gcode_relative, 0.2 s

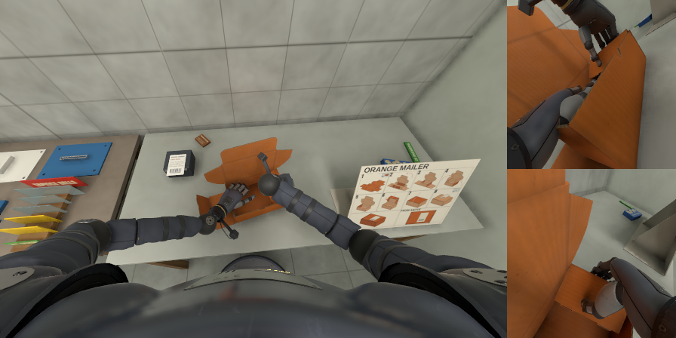R 478 -99 71, 27 23 -94, 36 -93 -12, 49, tips 15 23 124, 21 89 126, 4 85 125, -12 90 122, -27 85 110. L 432 56 3, 39 -22 -89, -73 52 -45, 0, tips 64 -96 80, 23 -81 105, 4 -84 111, -13 -78 106, -32 -69 91. Base. Head 0 58. Camera 116 -1 766, 53 0 -85, 0 -100 0

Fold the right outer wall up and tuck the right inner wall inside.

T1 G91 G1 X4.8 Y3.5 Z-7.1 A-5.0 B-2.9 C-1.4 S45.6
T1 M100 (index) 0.0 -1.5 0.0
T1 M100 (middle) 0.0 -1.0 0.0
T2 G91 G1 X0.5 Y-1.3 Z-0.2
